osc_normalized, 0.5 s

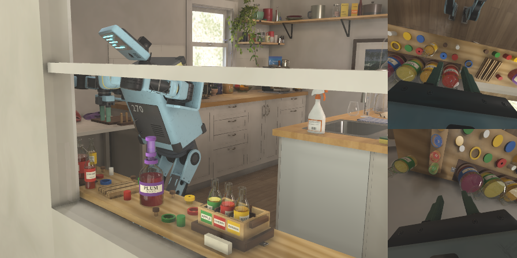R 484 -467 263, 19 11 -98, -49 87 0, 44. L 328 -31 289, 0 0 -100, 3 100 0, 44. Base. Camera 1437 1716 599, -69 -70 -18, -71 71 0

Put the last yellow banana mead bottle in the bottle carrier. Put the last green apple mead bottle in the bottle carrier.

[0.000, 0.000, 0.000, 0.000, 0.000, 0.000, 0.20, 0.000, 0.000, 0.000, 0.000, 0.000, 0.000, 0.20, 0.000, -0.135, 0.000]
